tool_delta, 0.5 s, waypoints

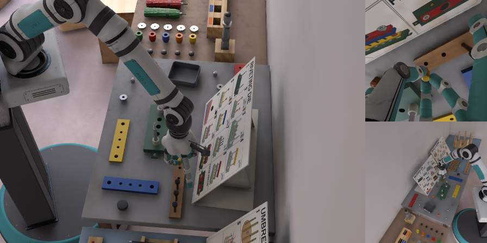R -15 1285 855, 0 100 0, -100 0 -2, 8, tips 0 -12 146, 94 -31 142, 7 10 146, -7 10 147, -94 -31 143. Base. Camera 1346, 0 79 62, 100 0 0

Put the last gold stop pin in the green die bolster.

R439507462500500482492t500510494i496501502m494493495r506492495l503501502 B500500500
